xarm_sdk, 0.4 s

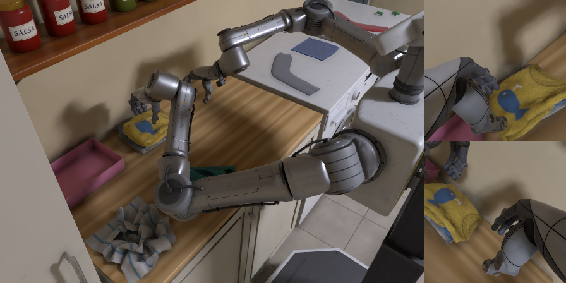R 714 45 143, 21 6 -98, 95 25 21, 59, tips 12 14 134, 25 88 135, 7 88 135, -12 89 131. L 755 241 147, 11 -1 -99, -99 9 -11, 53, tips 13 -16 134, 25 -85 135, 7 -86 135, -11 -86 131. Base. Camera -80 836 915, 50 -55 -67, -75 -67 0
right.set_servo_cartesian([714.0, 44.9, 142.9, 167.7, -0.1, 104.6])
right.set_gripper_position(480)
right.move_thumb(12.5, 13.5, 134.1)
right.move_index(25.0, 88.1, 135.1)
right.move_middle(6.8, 88.5, 135.2)
right.move_ring(-11.5, 89.1, 131.4)
left.set_servo_cartesian([754.6, 241.2, 146.9, -173.8, 0.0, -95.1])
left.set_gripper_position(435)
left.move_thumb(13.0, -16.1, 133.6)
left.move_index(24.8, -85.1, 135.1)
left.move_middle(6.7, -85.6, 135.3)
left.move_ring(-11.3, -86.0, 131.5)
base.move(0.0, 0.0, 0.0)

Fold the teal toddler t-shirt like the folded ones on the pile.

right.set_servo_cartesian([713.8, 45.4, 142.9, 167.7, -0.1, 104.6])
right.set_gripper_position(481)
right.move_thumb(12.0, 13.4, 134.0)
right.move_index(25.0, 88.4, 135.1)
right.move_middle(6.8, 88.7, 135.3)
right.move_ring(-11.5, 89.0, 131.5)
left.set_servo_cartesian([694.2, 282.8, 171.7, -172.1, -0.2, -95.0])
left.set_gripper_position(487)
left.move_thumb(12.9, -12.7, 133.7)
left.move_index(24.8, -87.8, 135.1)
left.move_middle(6.7, -89.1, 135.3)
left.move_ring(-11.3, -89.4, 131.5)
base.move(0.1, -0.1, 0.0)
